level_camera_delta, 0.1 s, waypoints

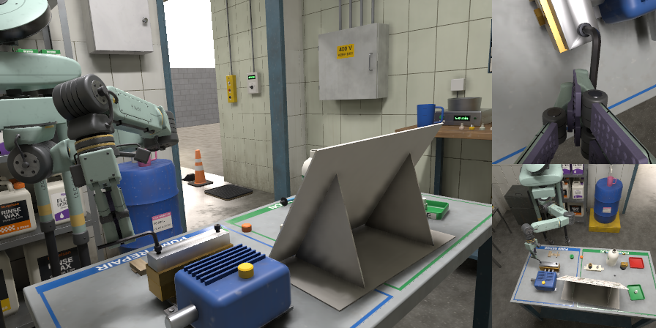R -231 228 569, 20 96 -18, 32 -24 -92, 0. Base. Camera 361, -1 20 98, 100 6 0

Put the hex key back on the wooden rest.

R506500487499500500500 B500500500
